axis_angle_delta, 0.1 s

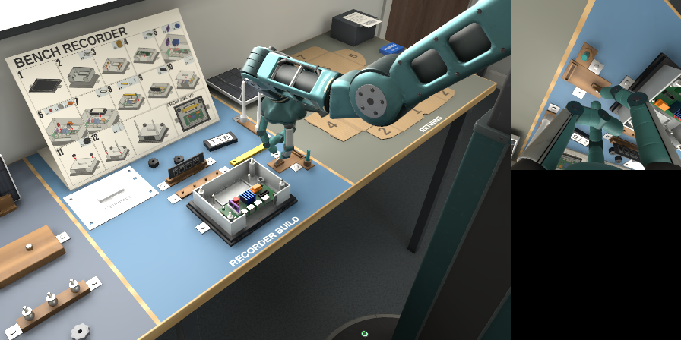R 26 -471 849, 0 0 -100, 100 1 0, 25, tips 0 29 109, 15 9 152, -14 8 153. Base. Camera 646 69 1486, -54 -54 -65, -71 70 1

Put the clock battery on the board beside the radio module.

position: 0.0 0.0 -0.1; rotation: 0.28 0.11 0.95 0.1; gripper: 2.5; thumb: 0.0 0.0 0.0; index: 0.0 0.0 0.0; middle: 0.0 0.0 0.0
base: 0.0 0.0 0.0
